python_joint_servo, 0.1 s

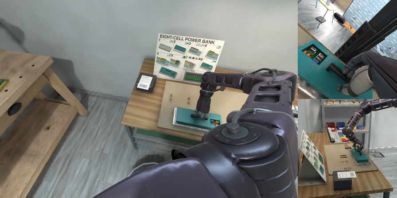R joints 40 74 -80 71 111 -83 -153, 255 -435 89, -2 1 -100, -77 64 2, 22, tips 13 21 105, 20 55 104, 5 55 104, -9 34 55, -18 33 50. Torso joints 805. Base. Camera 108 -30 714, 49 -26 -83, -46 -89 0
arm.servo_j([0.703, 1.287, -1.401, 1.244, 1.940, -1.443, -2.665])
arm.gripper.move(0.022)
arm.move_thumb(0.013, 0.021, 0.105)
arm.move_index(0.020, 0.055, 0.104)
arm.move_middle(0.005, 0.055, 0.104)
arm.move_ring(-0.009, 0.034, 0.055)
arm.move_little(-0.018, 0.033, 0.050)
torso.move(0.805)
base.move(0.000, 0.000, 0.000)

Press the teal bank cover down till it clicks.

arm.servo_j([0.726, 1.331, -1.420, 1.318, 1.941, -1.418, -2.636])
arm.gripper.move(0.065)
arm.move_thumb(0.013, 0.005, 0.105)
arm.move_index(0.019, 0.085, 0.104)
arm.move_middle(0.006, 0.085, 0.104)
arm.move_ring(-0.009, 0.034, 0.054)
arm.move_little(-0.018, 0.033, 0.049)
torso.move(0.803)
